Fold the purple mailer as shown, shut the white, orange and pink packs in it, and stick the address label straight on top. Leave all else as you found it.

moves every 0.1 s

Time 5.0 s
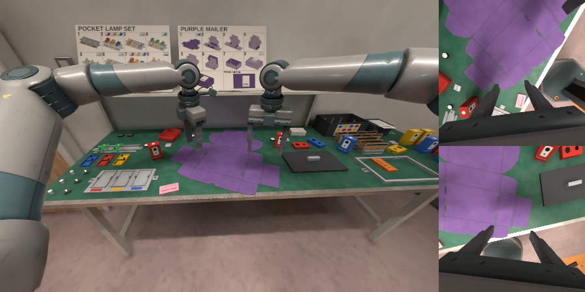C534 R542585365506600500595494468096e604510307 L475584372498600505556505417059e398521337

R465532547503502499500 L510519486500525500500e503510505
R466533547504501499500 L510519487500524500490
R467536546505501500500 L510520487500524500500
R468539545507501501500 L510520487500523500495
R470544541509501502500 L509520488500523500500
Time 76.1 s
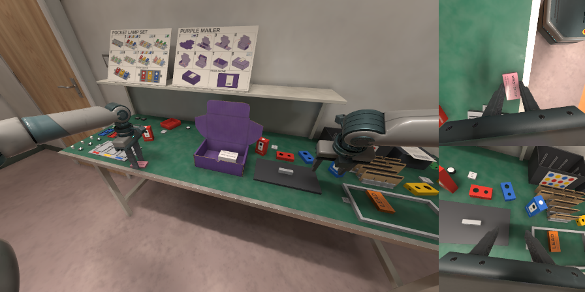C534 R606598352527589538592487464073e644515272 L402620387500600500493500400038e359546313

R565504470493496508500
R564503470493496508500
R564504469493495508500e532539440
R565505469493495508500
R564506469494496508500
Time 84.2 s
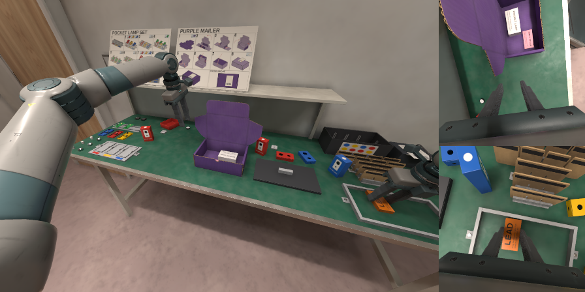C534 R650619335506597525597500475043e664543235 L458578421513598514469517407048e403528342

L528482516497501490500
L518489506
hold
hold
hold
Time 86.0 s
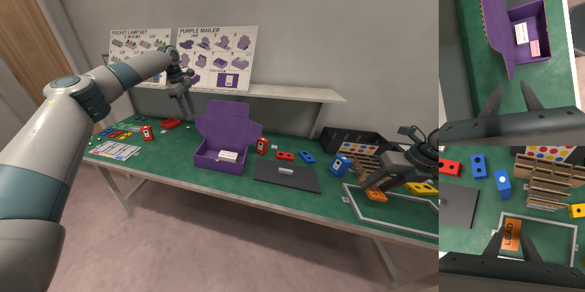C534 R634603338507596526596500474043e662535241 L465573425521597511470517406048e411527344

R433476520500501499500e479469550
R433480521499501499500e475470554
R432484522499501499500e470471556
R432488522499501499500e466473557
R433491522499501499500e462476557
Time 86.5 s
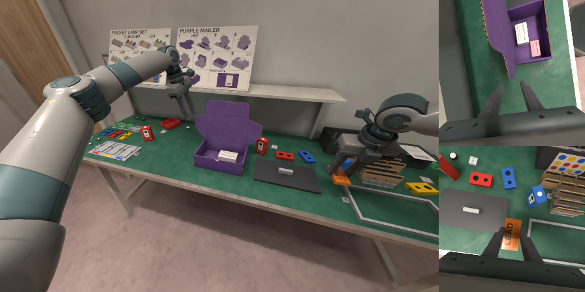C534 R605595347509597524596498472043e651521263 L465574425521597511470517406048e411527344

R435493523499501499500e459479556
R436495523499501499500e456482555
R436497524499500498500e453485554
R437498524499500498500e450488552
R437499524499500498500e447491550
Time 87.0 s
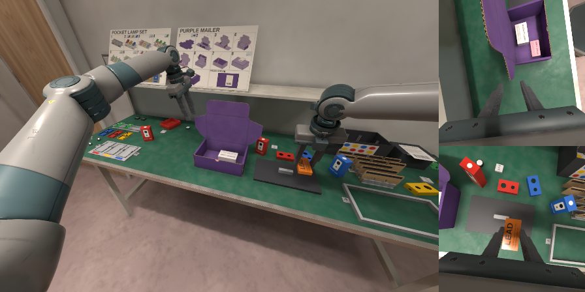C534 R578593357512597522595494471043e632513287 L465574425521597511470517406048e411527344

R437499525499500498500e445494547
R437499525e442496544
R437499526499500499500e441499541
R438499526499500499500e439501538
R439499527e438504536
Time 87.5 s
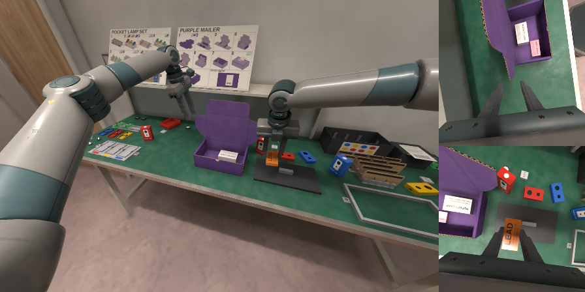C534 R551593369515597519595491471043e608510305 L465574425521597511470517406048e411527344

R439499527500500499500e437506532
R439498528e436509529
R439498529e436512526
R440498532501500501500e437516523
R442501534502500503500e439519520
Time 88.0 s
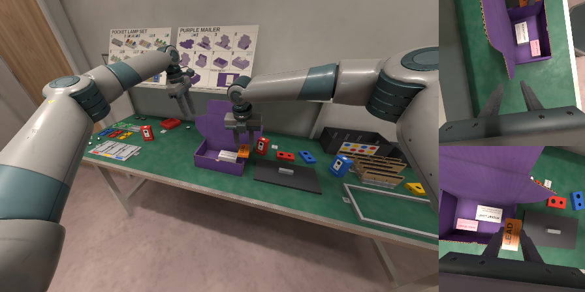C534 R525593382516597518595490470043e581513317 L465574425521597511470517406048e412527343

R447508540505500506500
R455517542507500508500
R476531532507500507500
R496542516
R507542504e509524506
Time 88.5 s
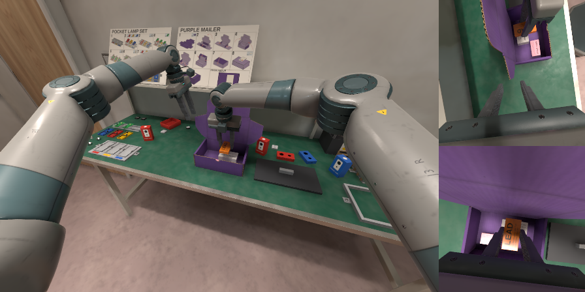C534 R509602396509597524595499470043e567524323 L465574425522597511470517406048e412527343

R508533499501500501500e506518505
R504518498
R502508498
hold
hold
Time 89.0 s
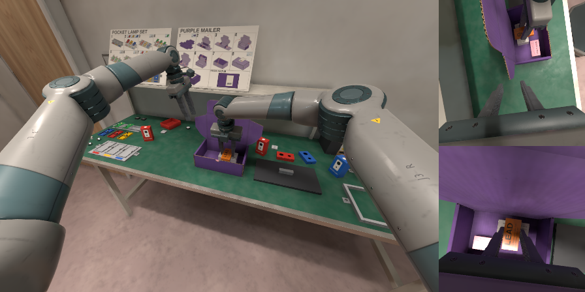C534 R511611396508597525595500470043e569528324 L465574425522597511470517406048e412527344

hold
R501499499
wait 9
R501494498500500500510
R500474496
R500451494500499500500
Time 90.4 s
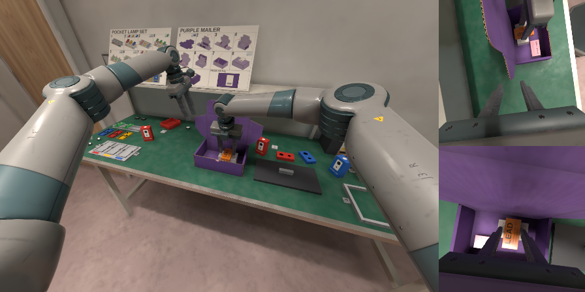C534 R511607396508597525595500470053e569527324 L465574425521597511470517406048e412527343

R504434492500493498500e504468489
R509431489501487497500e511465487
R518441487501481497500e522469486
R525455486501477497500
R532470487501476498500
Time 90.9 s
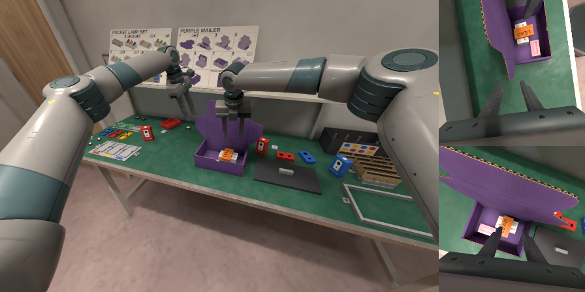C534 R517582392505596528600497492053e576513318 L465574425522597511470517406048e412527344

R534480487501475499500
R536487488501476500500
R536491488501477500495
R536494490501477501500e546507486
R536496491502477501500
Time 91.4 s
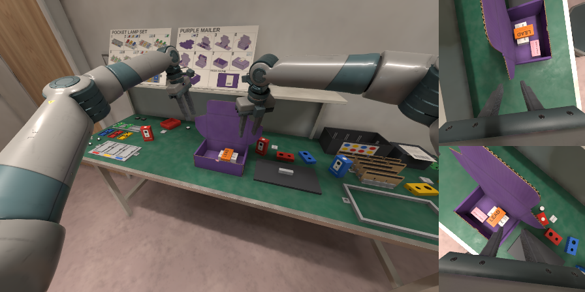C534 R531578387495595530596496528048e597513312 L465574425522597511470517406048e411527343

R535498492502477501500
R534499493503478501500
R532500496503478501500
R530500498503477501500
R527500500503477501500
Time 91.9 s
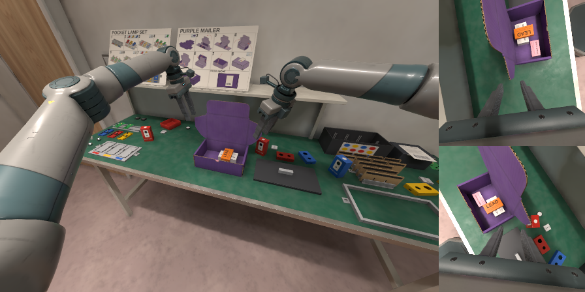C534 R545578385483594530581496558048e615519305 L465574425521597511470517406048e411527344

R524500502504477501500
R521500504504478500500e517516493
R518500506505478500500e513516496
R514501509505478499500e507515500
R512502512506478499500e503516504
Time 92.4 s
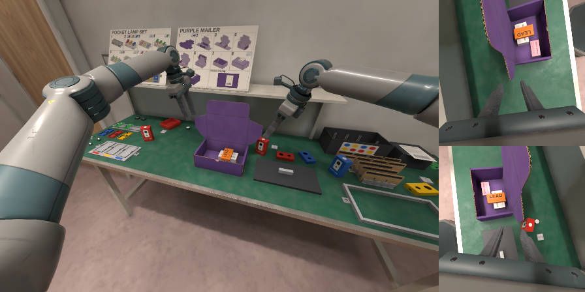C534 R553578388473592529558491581048e623525302 L465574425521597511470517406048e411527344

R508504514506477498500e498516507
R506505516506478498500e494516510
R503505516505481498500e491514511
R501505515505485498500e490511511
R500503509503490498500
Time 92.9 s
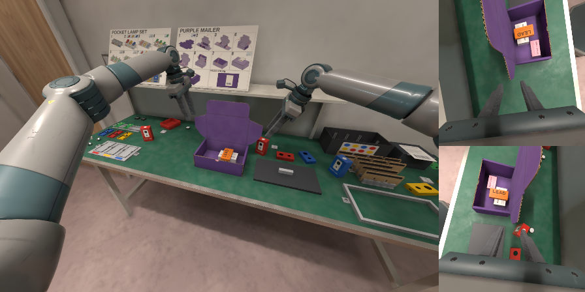C534 R555581395468591527532484593048e621531304 L465574425521597511470517406048e411527343

R499501504502495499500
hold
R500499499
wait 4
R501499498
hold
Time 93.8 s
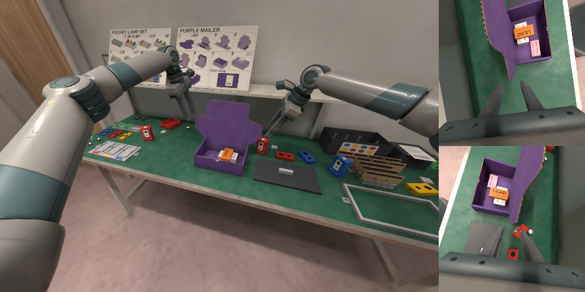C534 R555581396468591527530483594048e621532305 L465574425521597511470517406048e411527343

hold
hold
R498500499500500500497 L502500498500500500497
R489506503 L511506496
R478513506 L522513493
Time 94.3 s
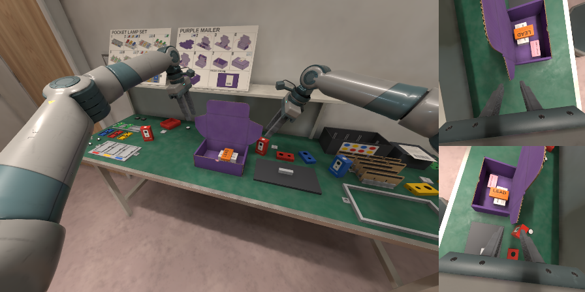C534 R554581396468591527530483594045e620532305 L466574424521597511470517406045e411527344

R473517509 L528517491
R475516508500500500489 L526517492500500500489
R485509503 L515509493
R496501497501500500478 L503501494500500499478
R501496494 L496496493
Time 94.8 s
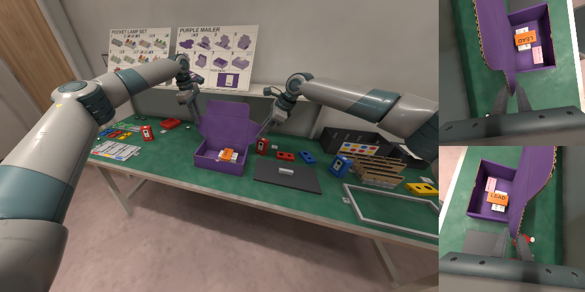C534 R546587399468591527530483594012e615534309 L474580422521597511470517406012e412530344

R501496492501500500488 L495497491500500500488
R499499492 L496499489500500500500
R498500491500502500500 L496501488500498500500
R497501490500508502500e506496495 L497501488500492499500e488500496
R497500488501516503500 L497500488499484497500e485498494
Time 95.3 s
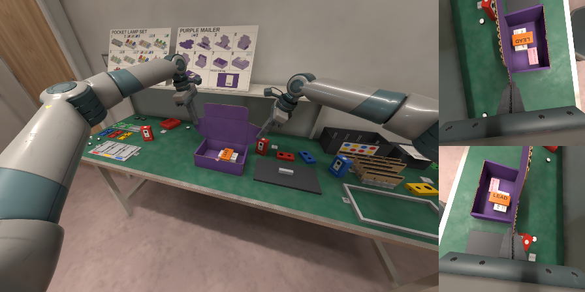C534 R545587396468590528532483593002e617534308 L472580418522597511473517405002e407530343

R496500488502522504500 L498500489499478496500
R495500488502524504500 L499500489499476496500
R494501490502525504500 L500501489499475496500
R494502491501525504500 L500501490499475496500
R493501491501524504500 L501501489499475496500
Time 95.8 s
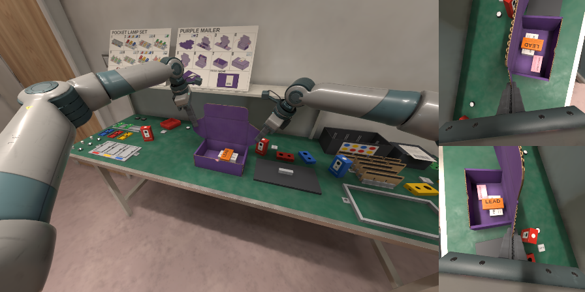C534 R543588392475588541563483576002e621529304 L472581414523596518507517402002e399529340

R492501491502524504500 L502501489499475495500e491497495
R492501491502524504500 L503501489499475495500e492496495
R491501492502525504500 L503501489499476495500e494496496
R491501493502524504500 L504500490499476495500
R490501494502524504500 L504501490500477495500
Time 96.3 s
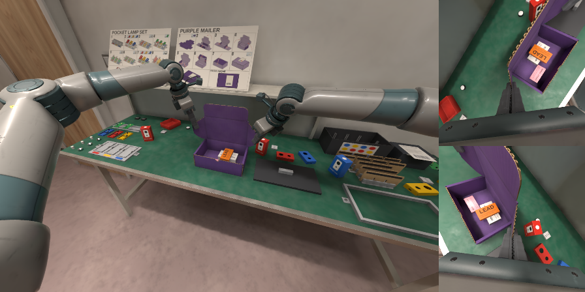C534 R540588389486585551587486548002e619525305 L473581410522594525543514411002e394527337

R490501494503523504500 L505501490500477495500
R490501494503523504500e479493511 L505501490500477495500
R490501495503523504500e477494512 L506501490500477495500
R490501496503523504500e474494513 L506501491500477495500
R489501496503523504500 L507501491500477494500
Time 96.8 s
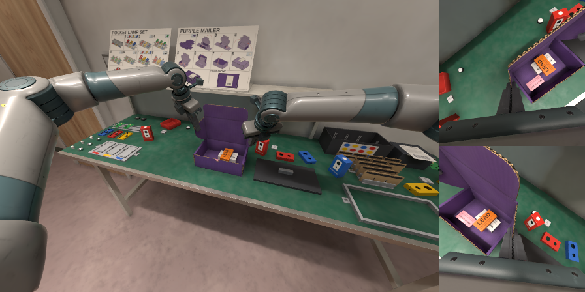C534 R535589387499582557598490515002e610522309 L475582406519593533571510431002e393526336

R489501497503523504500 L507501492500478494500
R489501498503523504500 L508501492500478494500e505495501
R490501499503522505500 L508501492500478494500
R490501499504522505500 L509501493501477494500
R490502499505522504500 L509501493502478493500
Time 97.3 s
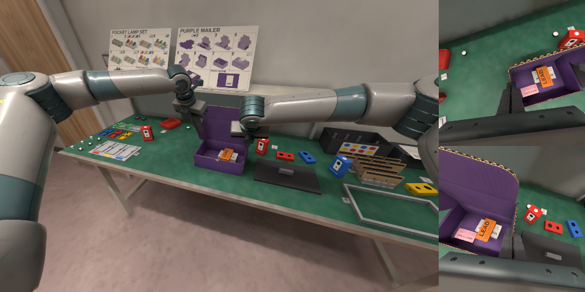C534 R531590387514579559598497481002e599522315 L478583404514591538591503458002e394524336

R491504498509519502500 L507504491506481492500
R492507496513514500500e475504510 L503507489511486492500
R495509494515507498500e483504507 L500509489514493493500
R497509493515502496500 L499510489515498494500
R499509494514500496500 L499510491514500495500
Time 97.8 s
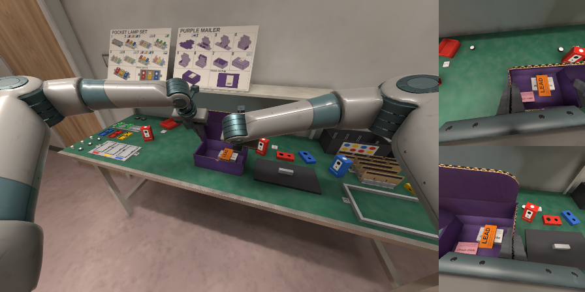C534 R528593386525568569593503463002e590523319 L479586400516583554597497476002e389526334

R499508495513500496500 L499509491513500496510
R500504497507500498500 L500505494507500498507
R500501498502500499500 L500497495502501500522
L498479485498502502500e498485494
R501498499 L493460472497505505500e493473486
